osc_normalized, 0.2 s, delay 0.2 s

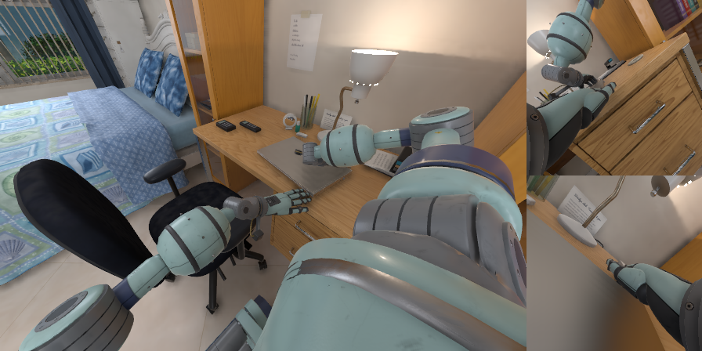R 306 -700 728, -22 -35 -91, -18 -90 39, 0, tips 65 95 80, 23 80 105, 5 84 111, -13 81 106. L 308 -383 697, -8 -37 -93, 22 90 -38, 27, tips 56 -104 74, 27 -141 100, 4 -152 104, -18 -145 97. Camera 106 -59 1206, 53 -54 -65, -70 -71 1

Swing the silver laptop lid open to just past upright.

[0.000, 0.000, 0.000, 0.000, 0.000, 0.000, 1.00, 0.000, 0.000, 0.000, 0.000, 0.000, 0.000, 0.000, 0.000, 0.000, 0.000, 0.000, 0.000, -0.001, 0.000, 0.014, 0.000, 0.000, 0.000, 0.38, 0.000, 0.000, 0.000, 0.000, 0.000, 0.000, -0.004, -0.003, -0.008, 0.000, 0.000, 0.000]
